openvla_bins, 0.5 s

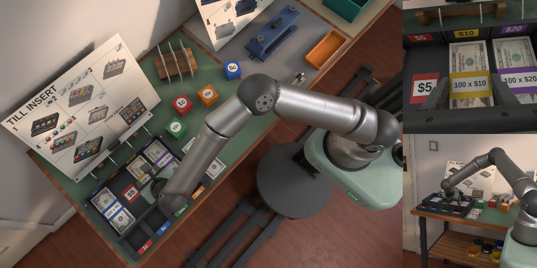R -180 144 1026, -45 -15 88, 70 -67 25, 66. Base. Camera 1038, 1 -33 -94

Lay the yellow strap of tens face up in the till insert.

128 127 124 128 128 128 160 128 128 128
